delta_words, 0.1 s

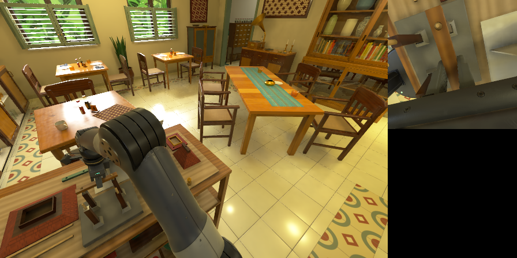R -392 553 381, -17 98 -11, -57 0 82, 19. Base. Camera 719, 0 59 81, 100 0 0

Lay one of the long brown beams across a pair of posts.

R right 1 down 17 tipaway 0 close 19 B500500500
